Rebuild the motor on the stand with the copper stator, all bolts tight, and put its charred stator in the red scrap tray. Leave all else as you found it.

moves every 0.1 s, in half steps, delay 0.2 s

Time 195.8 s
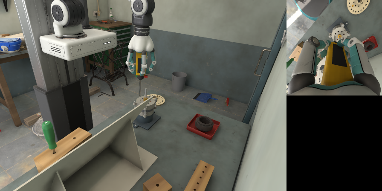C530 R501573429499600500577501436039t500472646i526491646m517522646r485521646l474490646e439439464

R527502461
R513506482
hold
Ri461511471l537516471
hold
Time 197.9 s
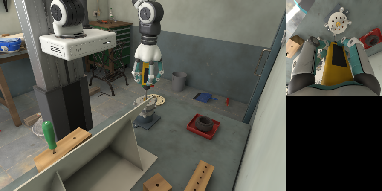C530 R508578419499600500577501436039t500471646i526491646m517522646r485521646l474490646e448443457

hold
R496524500
hold
hold
hold
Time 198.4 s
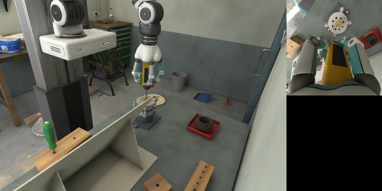C530 R508578419499600500577501437039t500471646i526491646m517522646r485521646l474490646e448444457

hold
hold
hold
R496522500500500500500
hold
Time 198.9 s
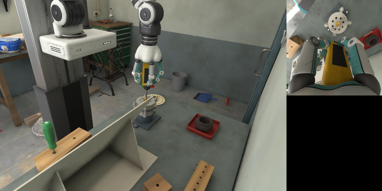C530 R508578419499600500577501437039t500471646i526491646m517522646r484521646l474490646e448444457

hold
hold
R496520500
hold
hold
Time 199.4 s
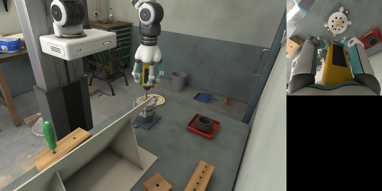C530 R508579419499600500577501437039t500471646i526491646m517522646r485521646l474490646e448444457

hold
hold
hold
hold
R497512501500500500500
